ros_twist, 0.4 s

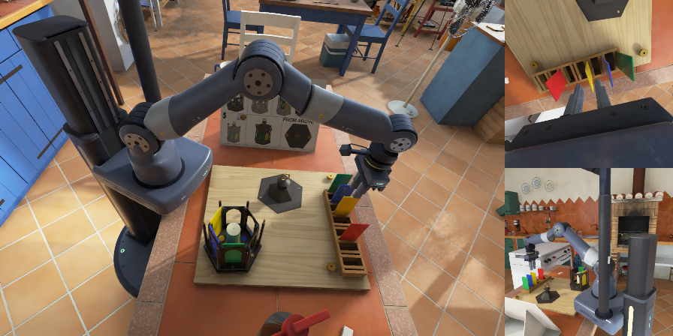R 649 188 184, -1 0 -100, -43 90 1, 24. Base. Camera 521 -353 748, -24 61 -75, 89 45 8

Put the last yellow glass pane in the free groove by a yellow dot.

twist: {linear: {x: 0.006, y: 0.006, z: -0.012}, angular: {x: 0.00, y: 0.00, z: 0.00}}
gripper: {position: 0.024}
cmd_vel: {linear: {x: 0.000, y: 0.000}, angular: {z: 0.000}}
